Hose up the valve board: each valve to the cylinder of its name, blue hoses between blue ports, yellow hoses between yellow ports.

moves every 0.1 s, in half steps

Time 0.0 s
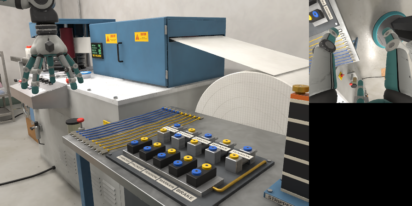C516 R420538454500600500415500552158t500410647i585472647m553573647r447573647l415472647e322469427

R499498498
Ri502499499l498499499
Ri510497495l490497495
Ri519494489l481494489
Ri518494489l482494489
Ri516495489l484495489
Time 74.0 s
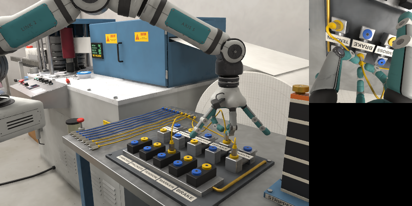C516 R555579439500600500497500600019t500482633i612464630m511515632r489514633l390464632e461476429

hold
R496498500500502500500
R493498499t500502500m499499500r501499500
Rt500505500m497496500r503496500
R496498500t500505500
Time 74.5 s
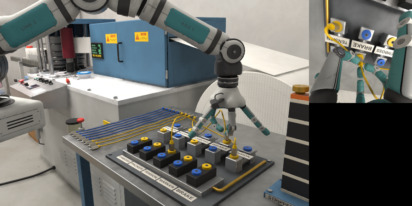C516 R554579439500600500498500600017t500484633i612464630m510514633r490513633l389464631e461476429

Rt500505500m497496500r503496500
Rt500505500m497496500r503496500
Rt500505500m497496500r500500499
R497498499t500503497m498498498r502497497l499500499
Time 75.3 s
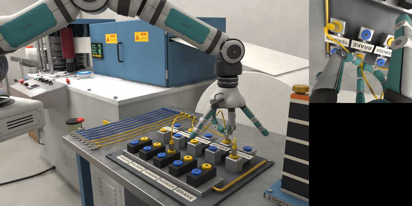C516 R554579439500600500498500600009t500489633i607465634m508511633r492511633l393465634e461476429

Ri494502505l506502505
Ri494502505r508489491l506502504
Ri494502504l504501503
Ri495502503
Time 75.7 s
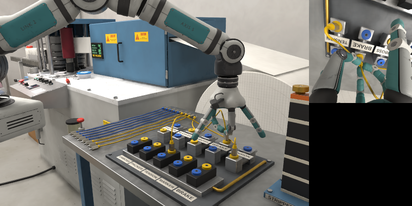C516 R554579439500600500498500600009t500489633i601467639m508511633r491511633l400468640e461476429

Ri496501502l503501502
R501498497i495502503r508490491l501500501
R502498495504500500500i494502503
R500502496t500514487i494502503m492489488r509489490l500500499
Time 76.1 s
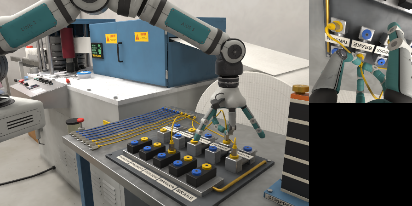C516 R554579439500600502498498600009t500489633i595469642m508511633r491511633l401468641e461476429

R498504496t500515486m491487487r510488489
R497508499t500517484i496501502m489486485r511487487l501500500
R497512499m488486484r512486486l505502503
R495516498m487486484l507502504
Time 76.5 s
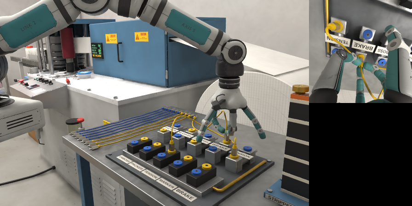C516 R555579438500600502498498600010t500489632i590471645m510510633r490511633l403468641e461477428

R495520498m486486483l506502503
R495522498
R495524498t500516486r513486486l502501501
R495524498m488485485r512485485l502501501
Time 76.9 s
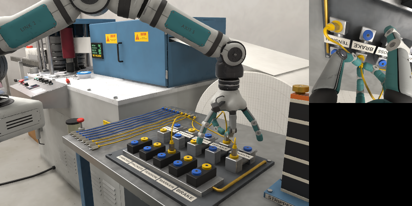C516 R555581438501600502498498600010t500490631i589471645m509511633r490511634l409470644e462477428

hold
hold
hold
R496506500
R498496501
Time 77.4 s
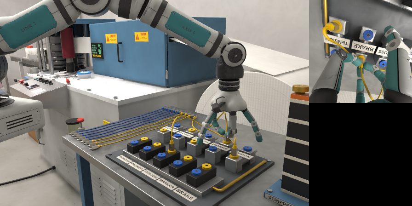C516 R555581438500600502498498600010t500490631i589471645m509511633r490511634l411471645e462477428

R498494501
R497494499499500498500t500512490m491489489r510488489
R497494499t500504497m497496497r503496497
Rt500499500m500500499r499500500
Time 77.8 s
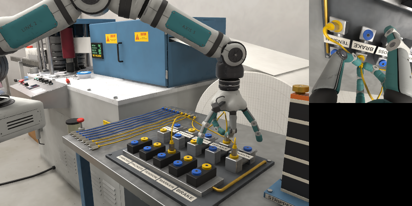C516 R555581438500600502498498600010t500490632i589471645m509511634r490511634l411471645e462477429

Rm500501500r500501500
R497496499t500498500m501501500r499502500
Rt500498500m501502500
Rt500495500i507498497m502503499r498503499l493498497
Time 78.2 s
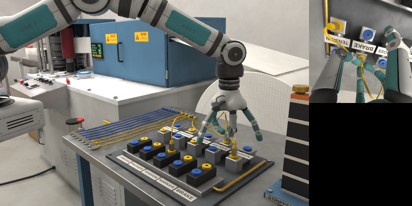C516 R555580438500600502498498600013t500488632i590471645m510512634r490513634l411471645e461477429

Rt500492500i513496492m503505499r497505499l487496492
Rt500489501i515495491m505507499r496507499l484495490
Rt500488501i512496492m506509500r495509500l485495489
Rt500488501i512496491m506510500r494509500l489496491
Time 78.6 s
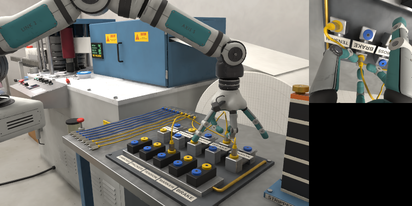C516 R555580438500600502498498600033t500475633i606466636m515520632r485520633l394466635e461477429

Rt500489503m506510503r494509503l492497493
Rm504506502r496506502
Rt500496502i503499497
hold
Ri502499498
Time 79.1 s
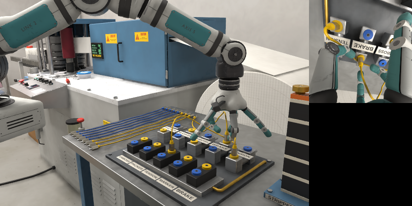C516 R555580438500600502498498600051t500466635i610464631m519527635r480527635l388463630e461477429

R498494501i503499497
R498492501
R498490501498500501500i502499498
R498490501
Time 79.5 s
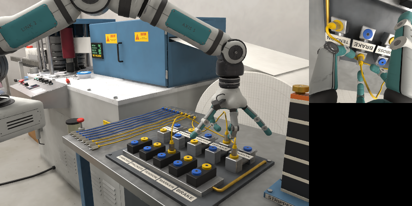C516 R555579439500600501498499600051t500466635i612464630m519527635r480527635l388463630e461477429

R498488501
R497480499
R497472499497500499500
R496474500
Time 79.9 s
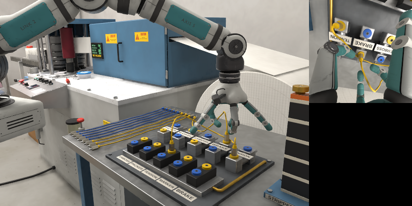C516 R555575439500600500498500600051t500466635i613463629m519527635r480527635l388463630e461475429

R496478502
R498476501
R498472501
R498466501
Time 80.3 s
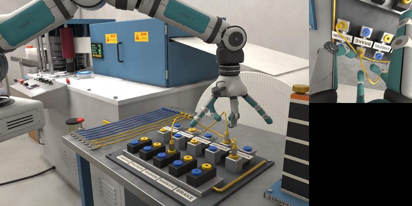C516 R555570439500600500498500600051t500466635i613463629m519527635r480527635l388463630e459473429

R497460499
R497450499
R497442499t500502498m499499498r501499498
R498434501t500505497m497496498r502496497
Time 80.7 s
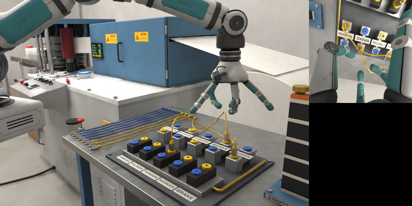C516 R555558439500600500498500600049t500467634i613463629m519526634r481527634l388463630e457469429

R498434501r502496498
R497440499t500501500i499500500m499499500r500499500
R497450499t500506496i497501502m496495496r504495496l503501503
R497472499t500499500i500501500m500499500r501499500l499500500
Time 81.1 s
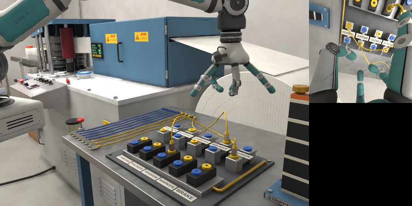C516 R555547439500600500498500600039t500472631i611464630m516522631r483523632l389464630e455466429

R496490500t500499500m499498499r502498499
Rt500499502i502500499m501501502r499501502
hold
R498498505500504500500t500501500
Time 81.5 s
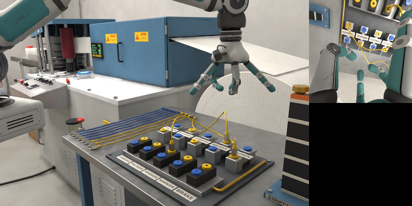C516 R555547439500600500499500600040t500472633i613464629m516522633r483523633l387463629e455466429

R495502530500526500500
R492506558500548500500
R491506571500564500500
R492506568500572500500
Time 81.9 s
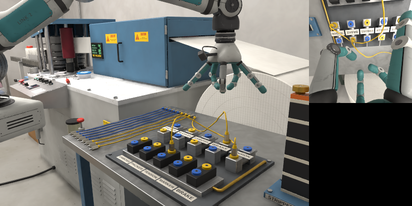C516 R554548452500600500537500593040t500471632i613464629m516523633r483523633l387463629e455467433

R491504562500576500500
R492504558500578500500
R493504555500578500500
R494504552500576500500
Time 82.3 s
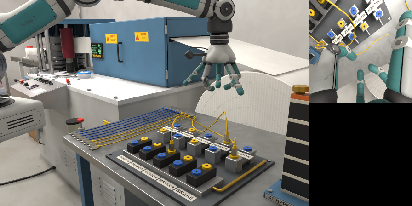C516 R553550465499600499583501556040t500471632i613464629m516523633r483523633l387463629e455470439

R493502551502576499500
R492502549502576499500
R492504549500576500500
R494504548500578500500
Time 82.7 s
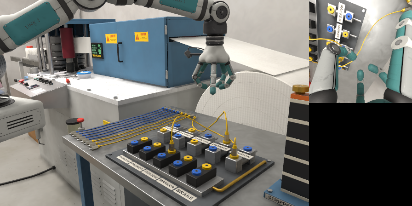C516 R552551476499600500600501500040t500471632i613464629m516523633r483523633l387463629e456473444

R494504548499578498500
R494502548499576498500
R492504549500576500500
R492504549502576499500
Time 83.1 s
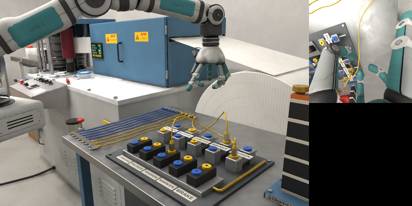C516 R551552487499600499583500444040t500471632i613464629m516523633r483523633l387463629e457477450

R493504551502576499500
R493502551502578499500
R492504553502578499500
R493504555503576501500
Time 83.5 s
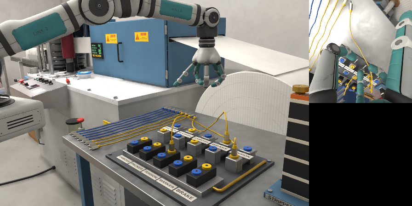C516 R550554499500600501537501407040t500471632i613464629m516523633r483523633l387463629e457482455

R492506560507576501500
R491508562509576501500
R490510574513574499500
R490516584516566498500
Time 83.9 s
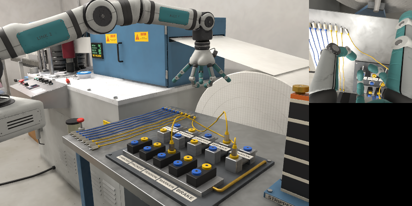C516 R548556515502600508481509402040t500471632i613464629m516523633r483523633l387463629e458489460

R489528598520540496500
R490546600521514493500
R492574575518502492500
R494596542515498494500
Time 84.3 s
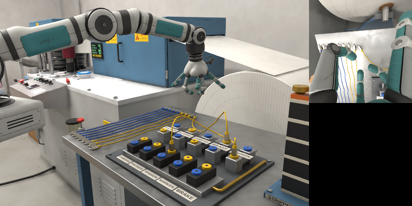C516 R547570534507597521470523407040t500471632i613464629m516523633r483523633l387463629e456495466

R496596521509498496500
R497582514
R498562510502500499500
R497540508
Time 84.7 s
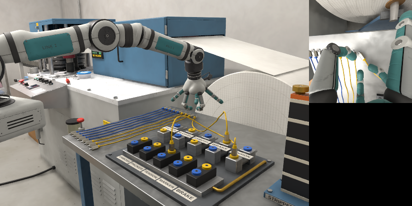C516 R546587538508597524471525408040t500471632i613464629m516523633r483523633l387463629e457503468

R497518503
hold
hold
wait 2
R499498498
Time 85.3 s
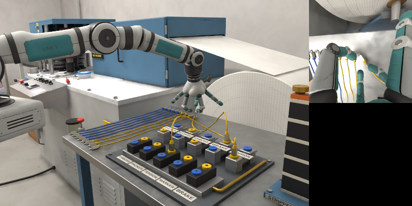C516 R546588538508597524471526408040t500471632i613464629m516523633r483523633l387463629e458504469

hold
hold
hold
R497520497
R497542497
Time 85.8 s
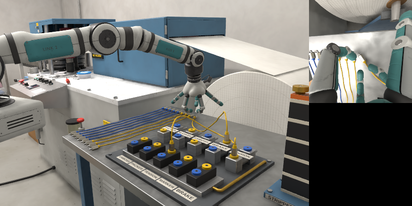C516 R546590538508597524471526408040t500471632i613464629m516523633r483523633l387463629e458506469

R497540497
R497522499
R497512499
R497506499t500502500m499498500r502499500
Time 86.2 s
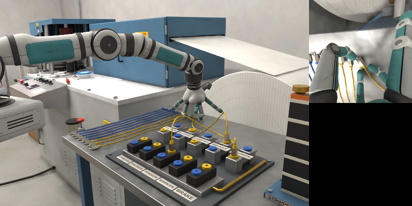C516 R546597538508597524471526408040t500471632i613464629m516523633r483523633l387463629e458510469

R497504499t500505500m497496500r503496500
Rm497496500r503496500
R497500499t500505500m497496500r503496500
Rt500504500m497496499r503496499
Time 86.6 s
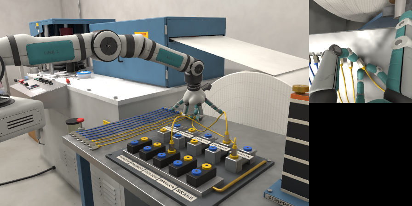C516 R546598538508597524471526408031t500476632i613464629m514519633r486519633l387463629e458511469

Rt500504500m497496499r503496499
Rt500504500m497496500r503496500
R499492498t500504500m497496500r503496500
R499482498t500499500m499498500r501498500
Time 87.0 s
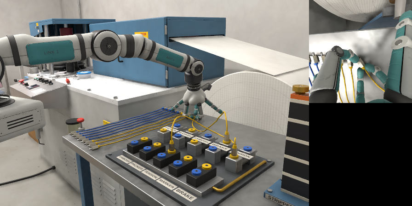C516 R546597538508597524471526408022t500481633i613464629m511515633r489515633l387463629e458511469

R497466497t500501499i499500500m499499498r501499498l501500501
R497454497t500503497i497501503m498498497r502498497l504501503
R497452499t500505496i494502505m497497496r503497496l506502505
R497462499i494502505m497497497r503497497l506502505
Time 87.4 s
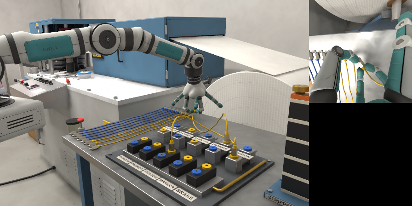C516 R546589538508597525471526408021t500481632i611464631m511514632r488515632l391464632e458505469

R497480499i494502505l506502505
R497492499t500504498i494502505m496497498r504497498l506502505
Ri494502505l506502505
Ri494502504l506502504
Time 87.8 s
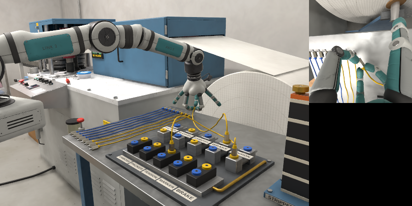C516 R546587538508597524471526408020t500482632i603467637m511514632r488514632l397467638e457504469

Ri494501504m496497497l506502504
R498494494
R496476486498492501500t500504497i495501503m496496496l505502503
R496452474496482502500i497501502l505502503
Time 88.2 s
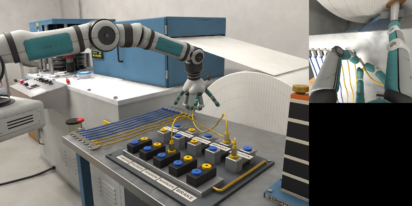C516 R546585537507597524473525407020t500482632i598468641m511514632r488514632l403468641e457502468

R494426459492468501500r505497496
R493408447489456500500i498501501l503501502
R492402438487446501500
R489402433483438501500
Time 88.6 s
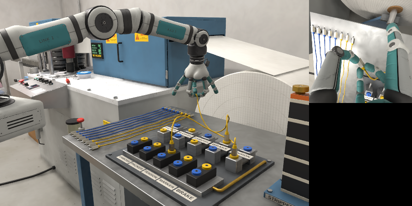C516 R545567526500598518504518402020t500482632i594469643m512514632r489514632l407470644e457492464

R488408425481434497500
R486418419482430494500i498501501m495497497r505497497l500500499
R486430415484430494500
R487442412484430492500
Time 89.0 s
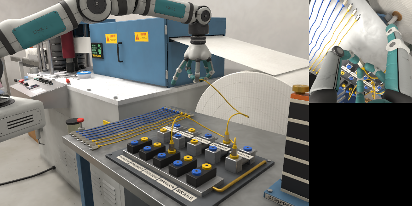C516 R543549508498600505553505416020t500482632i593470644m511514632r488514632l408470644e454478458

R486454410485428489500i498500501l503501501
R486462408486428486500
R485472407489430485500
R485480407491430484500
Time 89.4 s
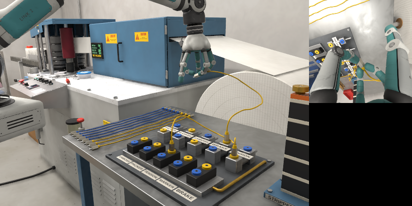C516 R541541488509600497589491456020t500482632i591470645m511514632r488514632l410471645e444459448

R485488407495430483500
R486492408497430482500
R485496411498432484500
R486498415500436485500
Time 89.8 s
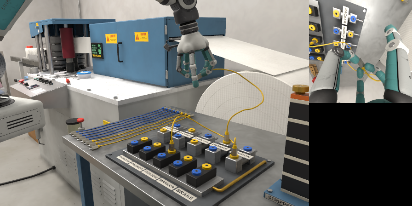C516 R538539467523597503597477508020t500482632i591470645m511514632r488514632l411471645e432446437

R488498420503442486500
R490498424504446488500
R489498427504448488500
R489498427506448489500m494497497r506498497
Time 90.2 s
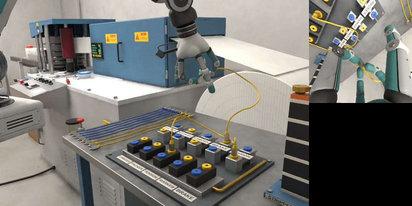C516 R536539451529594517582467546020t500482632i591470645m511514632r488514632l411471645e425441427

R489498427507450491500
R491500426507450491500
R491502421509448490500
R491506417511446491500
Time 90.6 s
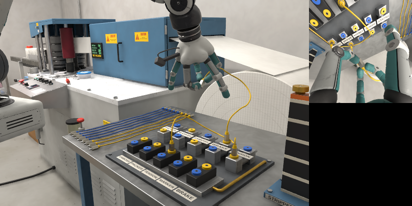C516 R534540435526591533556458571020t500482632i591470645m511514633r489515632l411471645e425441419

R489512407512442493500
R488524394513436495500
R489540396515436494500
R490560409514444496500
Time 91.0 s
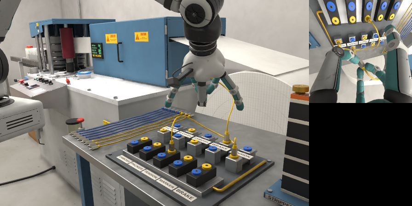C516 R532545413510585552517447583020t500482632i591470645m511514633r489515632l411471645e437449406

R492570434510454498500t500504498m493497496r507498496
R494572466508464499500
R496562486506476500500
R498546496502488499500
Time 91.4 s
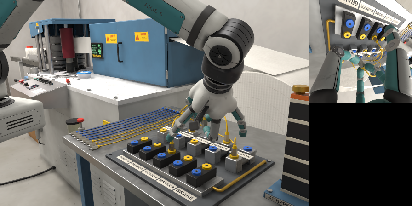C516 R531560403495581559494441580020t500482632i591470645m511514633r489515632l411471645e448463398

R498528501
hold
R498500501500500500500
hold
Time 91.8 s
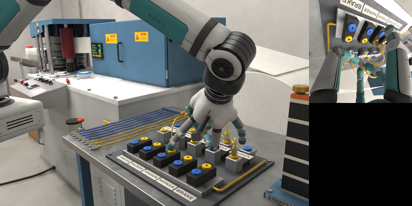C516 R531564403494581559492441580020t500482632i591470645m511514633r489515632l411471645e450465397

hold
hold
R498498501
R497498503
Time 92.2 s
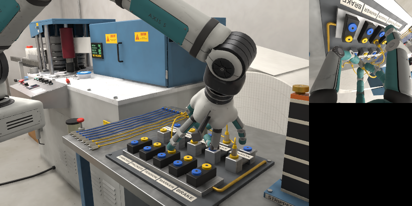C516 R531564403494581559492441580020t500482632i591470645m511514633r489515632l411471645e450465397

hold
hold
hold
hold
R502518499500498500500
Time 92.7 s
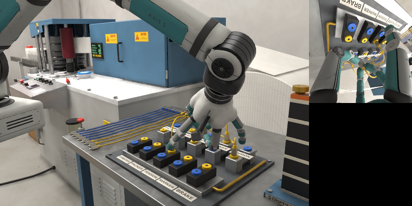C516 R531564403494581559492441580020t500482632i591470645m511514633r489515632l411471645e450465397

R504538498
R502552499t500503498m492497495
R500556500499500498500
R498548501
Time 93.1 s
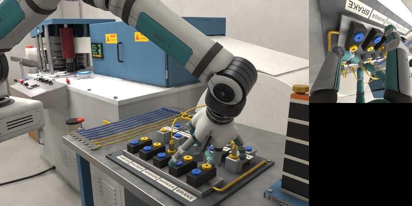C516 R531577403494581559491441580020t500482632i591470645m511514633r489515632l411471645e454471396

R498534501
R498522501t500502499m493498496r508498496
R497514499
R497508499
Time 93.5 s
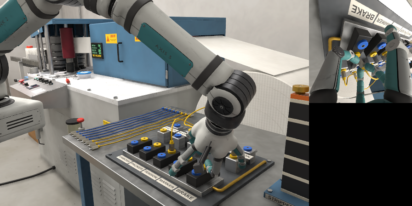C516 R531581403494581558491441580020t500482632i591470645m511515633r489515633l411471645e455474395

R498504496
R498504496r507498497
R498504496
R498504496m492497495
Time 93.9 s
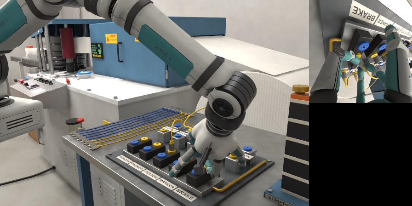C516 R531582403494581559491441580021t500484631i591470645m511516633r489517633l411471645e456474395

R498504494t500502498m496495496r503495496
hold
R499502492r503494496
R499502492
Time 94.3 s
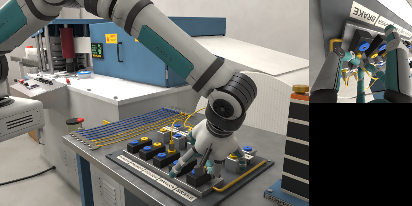C516 R532582402494581559491441580021t500485630i591470645m511517633r489517633l411471645e456475395

R499502492
R499502492498500501500
R499500492496500500500
R498502494496500500500
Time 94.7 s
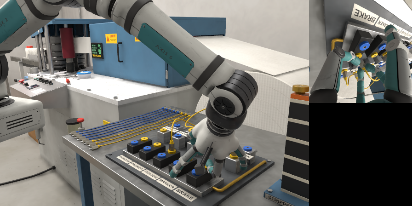C516 R532581401494582557491442581021t500485629i591470645m512517633r488517633l411471645e456474395

hold
R498498501500500500500
hold
hold
